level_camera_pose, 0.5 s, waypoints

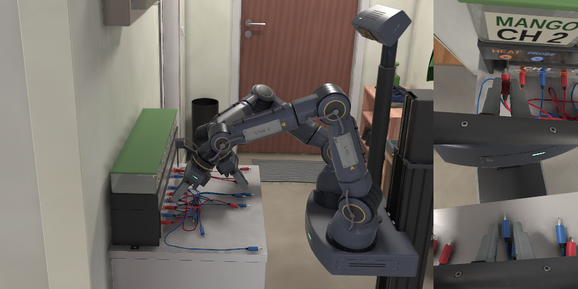R 108 813 1750, 58 82 -4, -7 0 -100, 20. L -108 710 1444, -57 82 4, 6 0 100, 11. Base. Camera 858, 1 36 93, 100 -1 0
R527703688558582496493500400020 L473678611443582504506500600011 B500500500

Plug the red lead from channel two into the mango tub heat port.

L471678611443582504506500600000
